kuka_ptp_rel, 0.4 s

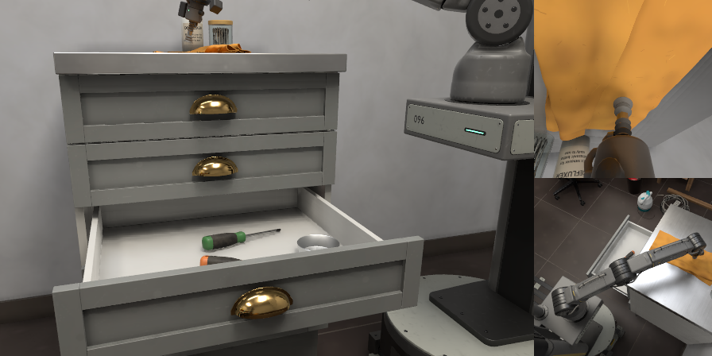R joints 42 58 9 38 -8 67 19, 613 -441 441, 23 -18 -96, 81 58 8, 40. Torso joints 355. Camera 789 755 409, -30 -92 -27, -95 31 0

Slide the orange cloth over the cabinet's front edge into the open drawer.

PTP_REL {A1 0.12, A2 0.05, A3 -0.11, A4 2.04, A5 0.02, A6 -2.09, A7 0.12}
